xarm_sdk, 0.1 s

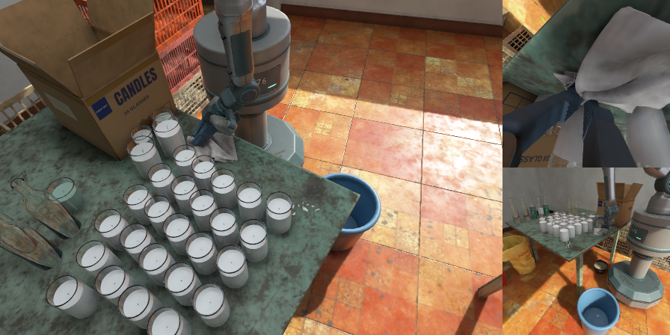R 269 -291 601, -19 -64 -74, 96 -28 0, 6. Camera 977 -379 1305, -58 22 -78, 42 91 -6
arm.set_servo_cartesian([269.1, -291.3, 601.2, 179.9, 41.9, 73.7])
arm.set_gripper_position(58)

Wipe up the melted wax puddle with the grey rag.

arm.set_servo_cartesian([235.6, -284.1, 600.0, 180.3, 42.0, 73.8])
arm.set_gripper_position(0)
